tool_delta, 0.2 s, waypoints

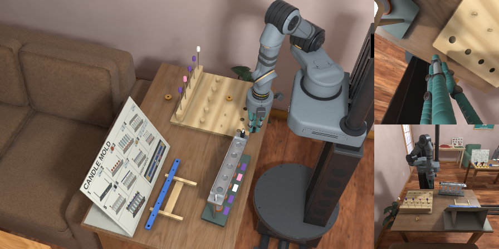R 262 1424 1122, -1 100 -1, -87 0 50, 16. Base. Camera 1498, -1 78 62, 100 1 0

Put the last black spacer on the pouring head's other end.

R500499465500499500493 B500500500
